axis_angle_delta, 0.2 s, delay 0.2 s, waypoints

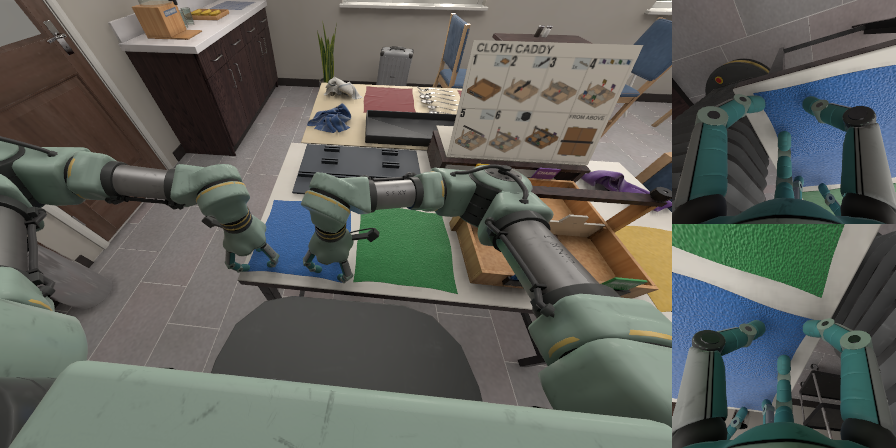R 359 40 22, 0 0 -100, -96 27 0, 50, tips 0 -33 146, 29 17 147, -28 17 147. L 364 228 21, 0 0 -100, 97 25 0, 50, tips 0 33 146, 29 -16 147, -29 -16 146. Base. Head 5 52. Camera 101 8 529, 61 5 -79, 9 -100 0

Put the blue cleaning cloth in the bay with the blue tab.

right position: 0.0 0.0 -0.3; gripper: 5.0; thumb: 0.0 0.0 0.0; index: 0.0 0.0 0.0; middle: -0.1 0.0 0.0
left position: -0.1 0.1 -0.3; gripper: 5.1; thumb: 0.0 0.1 0.0; index: 0.0 0.0 0.0; middle: 0.0 0.0 0.0
base: 0.0 0.0 0.1
head: 0.2 -0.1
